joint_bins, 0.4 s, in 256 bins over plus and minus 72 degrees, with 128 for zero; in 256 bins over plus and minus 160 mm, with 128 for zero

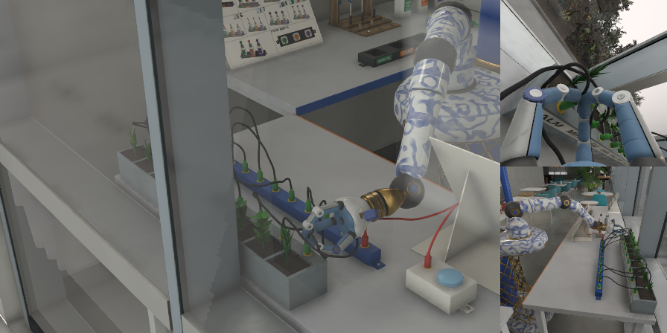R joints -36 80 -4 56 62 -51 24, 793 289 122, 98 -17 -14, -8 -87 49, 2, tips 0 -13 133, 2 2 134, -9 6 132. Torso joints 577. Base. Camera 1644 1354 1013, -50 -73 -47, -81 59 -5

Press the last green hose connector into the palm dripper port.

128 127 128 131 127 127 130 32 128 137 120 118 123 113 138 122 115 128 128 128 128
